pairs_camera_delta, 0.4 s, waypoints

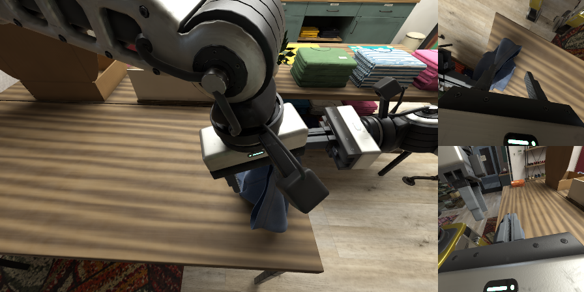R 130 -10 336, -98 8 16, 4 -79 62, 4. L 61 52 287, 24 58 77, -96 28 9, 61. Base. Head 0 49. Camera 1342, 0 -66 -75

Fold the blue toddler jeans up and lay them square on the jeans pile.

R: position x=+0 y=+0 z=+0 rotation rx=-0.5 ry=+0.0 rz=+0.1 grip=+1 | L: position x=+15 y=+11 z=+12 rotation rx=+11.2 ry=+4.6 rz=+11.6 | head pan=+1.0 tilt=-0.2
